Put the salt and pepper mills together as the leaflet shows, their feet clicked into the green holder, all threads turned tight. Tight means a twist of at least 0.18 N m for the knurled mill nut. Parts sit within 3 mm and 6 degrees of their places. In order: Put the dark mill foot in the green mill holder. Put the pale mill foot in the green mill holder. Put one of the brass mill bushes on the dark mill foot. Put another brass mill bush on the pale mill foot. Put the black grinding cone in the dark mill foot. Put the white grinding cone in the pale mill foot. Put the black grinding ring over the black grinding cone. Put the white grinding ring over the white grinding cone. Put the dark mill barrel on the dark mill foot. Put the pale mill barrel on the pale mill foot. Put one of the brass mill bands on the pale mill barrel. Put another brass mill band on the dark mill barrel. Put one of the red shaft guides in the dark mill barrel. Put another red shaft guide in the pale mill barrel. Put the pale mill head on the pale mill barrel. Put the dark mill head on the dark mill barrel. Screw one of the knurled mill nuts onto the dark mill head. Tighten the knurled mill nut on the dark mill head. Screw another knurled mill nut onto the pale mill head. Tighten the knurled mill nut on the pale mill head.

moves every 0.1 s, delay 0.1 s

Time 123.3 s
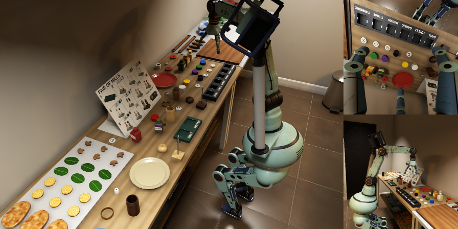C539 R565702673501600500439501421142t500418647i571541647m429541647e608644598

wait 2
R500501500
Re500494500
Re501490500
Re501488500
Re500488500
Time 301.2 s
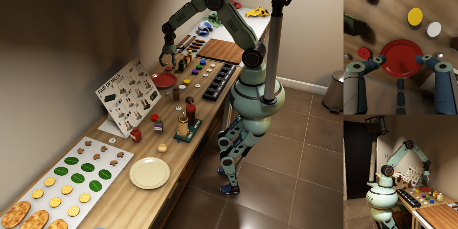C539 R498737687500600499457499410072t500456647i538522646m462522647e560624655

R497505553501486500500
R497507554501487500500
R498515548501492501500
R498523541501497501500
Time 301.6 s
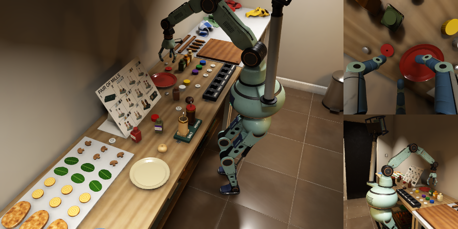C539 R497741710500600499474499403072t500456647i538522646m462522647e557634667

R498527527501499500500
R499525512
R500515503
R500505500
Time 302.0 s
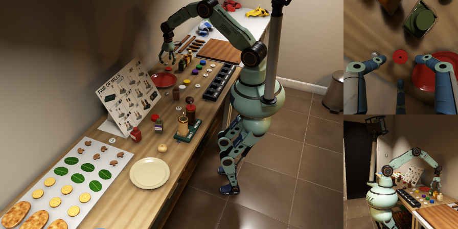C539 R496751718500600499475500403072t500456647i538522646m462522647e553642673

hold
R500500499
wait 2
R500509500t500505500i496498500m504498500
R499519501
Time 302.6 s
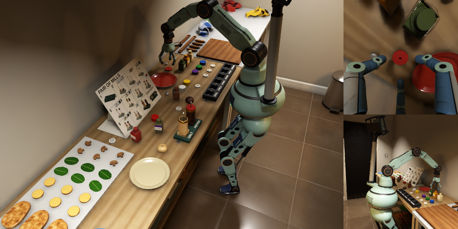C539 R496751717500600500475500403072t500456647i538522646m462522647e553642673

R499525501t500505500i496498500m504498500
R500525500t500505500i496498500m504498500
R501520499t500505500i496498500m504498500
R500514500t500505500i496498500m504497500
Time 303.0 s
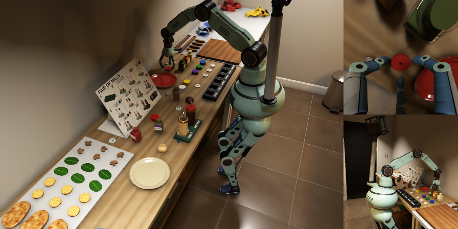C539 R496762718500600500475500403061t500463647i534519646m467519647e550648675

R500507500t500505500i496498500m504497500
R500502500t500505500i496498500m504497500
Rt500505500i496498500m504498500
Rt500505500i496498500m504498500
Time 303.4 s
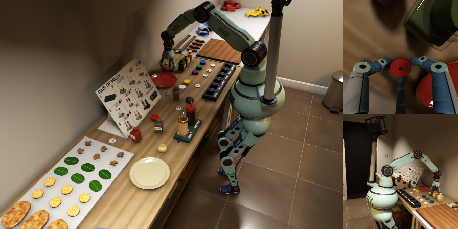C539 R496764718500600500475500403049t500469647i529517646m471516647e550649675

Rt500505500i496498500m505498500
Rt500501500i500499500m501500500
Rt500505498i495496498m506496498
R500498500t500509497i489493496m511493496
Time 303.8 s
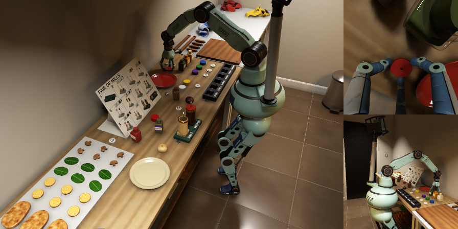C539 R496764718500600500475500403046t500471647i528516647m473516647e550649675

R500486500500502500500t500512495i485492494m514491494
R500472499500503500500t500511496
R500458497500504500500
R501451492500505500500
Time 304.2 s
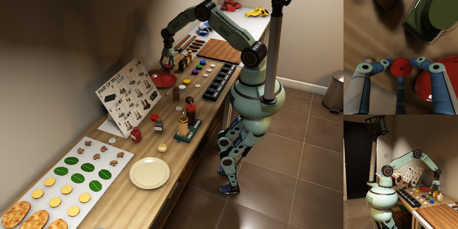C539 R496756717500600500472500404043t500472646i526516646m474515646e553642673

R502455479500506500500
R503463464500506500500
R504475453499506499500
R504486447499506499500
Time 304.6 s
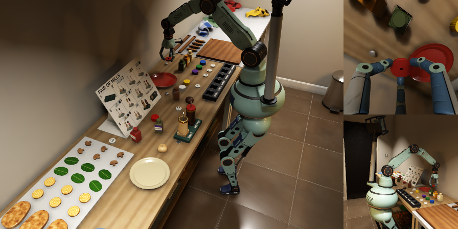C539 R497738706499600501463500407043t500472646i526516646m474515646e559629662

R504493446500506500500
R504493445500506500500
R504493446499505500500
R504494447499505499500
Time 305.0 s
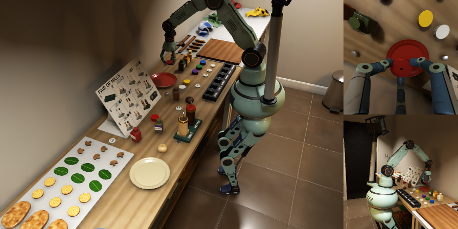C539 R499734682499600501455501411043t500472646i526516646m474515646e564620650

R504493445499506499500
R504493446499506500500
R505493445499506500500
R505494445499506500500
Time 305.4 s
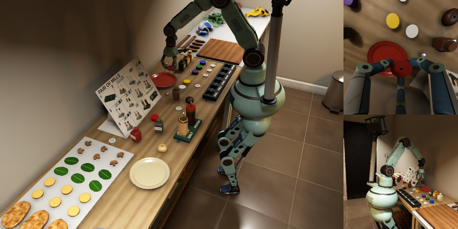C539 R502731658500600501447500415043t500472646i526516646m474515646e569615639

R504494446499506500500
R504493445499505499500
R504493446499505499500
R504493445499506500500
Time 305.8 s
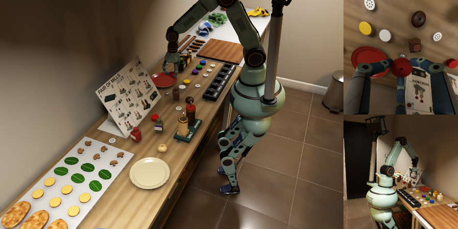C539 R504728634500600501440501420043t500472646i526516646m474515646e572612630

R504493446499506500500
R505494446499505500500
R504494446499505500500
R504493446499506500500
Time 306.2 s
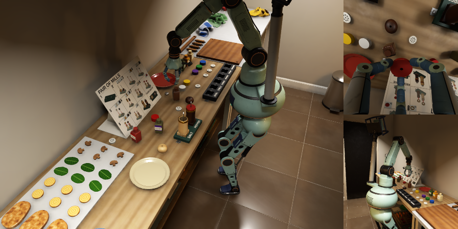C539 R506725610499600501433500425043t500472646i526516646m474515646e574611622

R504493446499506499500
R504493445499506499500
R504494445499506500500
R505494446499506500500
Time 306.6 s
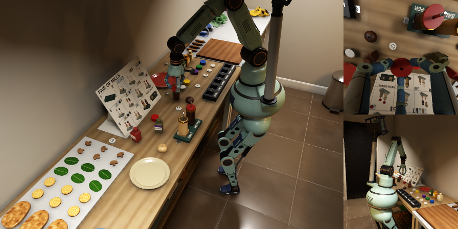C539 R508722586500600501427500432043t500472646i526516646m474515646e574613614

R505494446499505500500
R504494446499505500500
R504495446499506500500
R504497449499506500500
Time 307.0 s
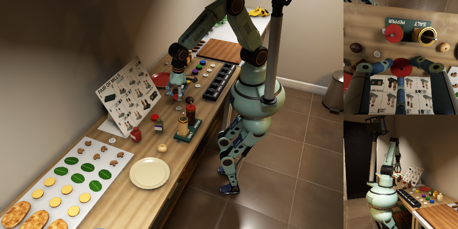C539 R510719562500600500421500439043t500472646i526516646m474515646e572616604

R504502459500504500500
R502508474500503500500
R501507488
R500502497
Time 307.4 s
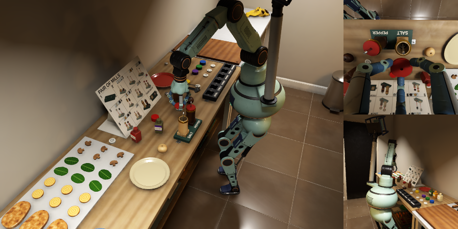C539 R511721546500600501417500444043t500472646i526516646m474515646e570620597

R500500500499500500500
hold
hold
hold
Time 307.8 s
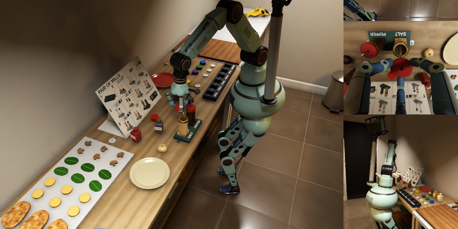C539 R511721546500600500417500444043t500472646i526516646m474515646e570620597

R502500500
R504500499500500499500
R505501498
R505502498
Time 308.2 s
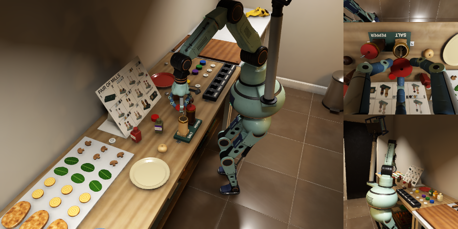C539 R513721545500600500417500444043t500472646i526516646m474515646e570620597

R505501498
R506501498
R505501497
R504501497
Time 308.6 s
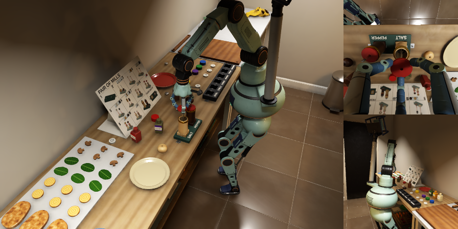C539 R515722544500600500417500444043t500472646i526516646m474515646e571620597

R504502498
R503503499
R502504500
R501505500
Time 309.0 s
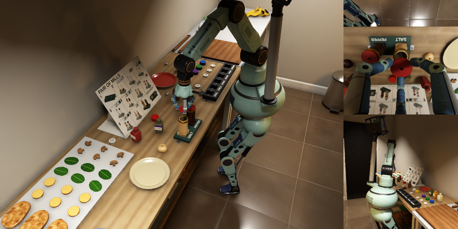C539 R516723544500600500417500444043t500472646i526516646m474515646e572620596

R500506500
R500505500
R500503500
hold
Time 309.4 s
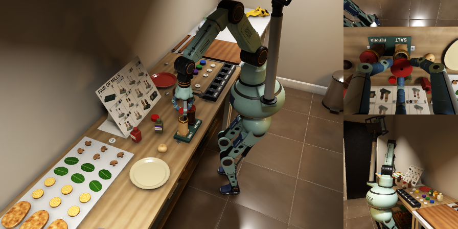C539 R517725544500600500417500444043t500472646i526516646m474515646e571620596

hold
hold
R500515500
R499528501
R499525501i486493495m514491494
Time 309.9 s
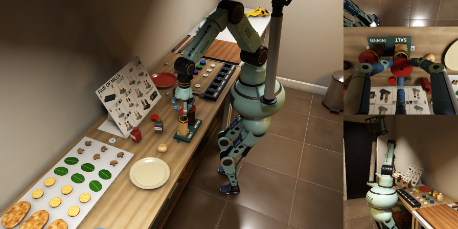C539 R517730544500600500417500444043t500472646i526516646m474515646e569622594

R500514500500501500500
R501506500500508500500
R501503500500515500500
R500502500500517500500
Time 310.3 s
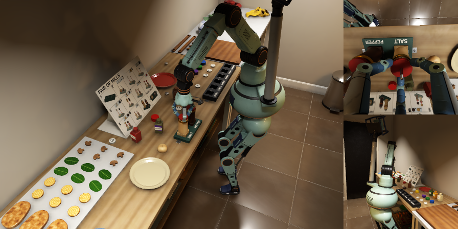C539 R517735544501600500413501451043t500472646i526516646m474515646e568624593

R500503500500518500500
R500503500500519500500
R500502500500517500500
R500501500500510500500
